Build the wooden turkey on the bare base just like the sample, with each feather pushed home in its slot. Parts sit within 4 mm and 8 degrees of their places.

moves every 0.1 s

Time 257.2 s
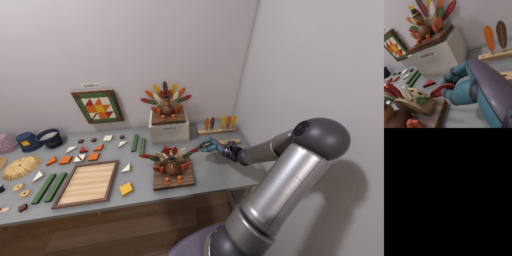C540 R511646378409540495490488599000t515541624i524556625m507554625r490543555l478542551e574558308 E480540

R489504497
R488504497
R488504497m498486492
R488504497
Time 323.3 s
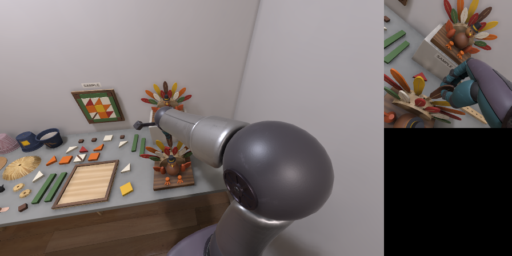C540 R471616370502600510482491598000t515538624i523553625m505551625r490543556l478542551e520532269 E480540

R501500500500497502500t501514495m500494496
R502501500500496503500
R502501500500494503500
R502502500501495503500
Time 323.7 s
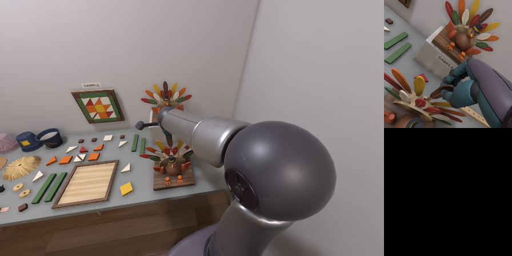C540 R471616371500600510478491597000t515538624i523553625m506552624r490543556l478542551e521532269 E480540

R502504500
R502505501
R502506502
R502508502
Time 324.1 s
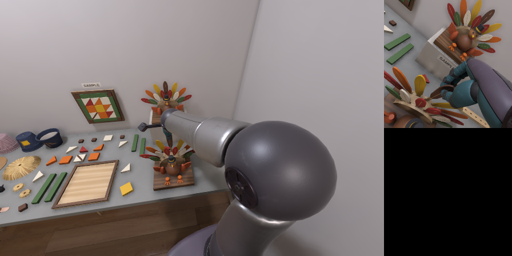C540 R471617371498599510475489596000t515538624i523553625m506552624r490543556l478542551e521532269 E480540

R502509500
R501510499
hold
hold
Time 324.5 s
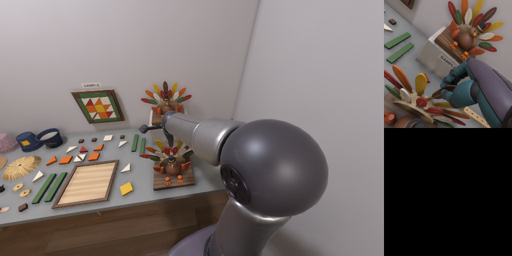C540 R471620371497599511475489596000t515539623i523553625m506551624r490543556l478542551e520532270 E480540

Rt500512496m500494498
hold
R501503499
R501502499
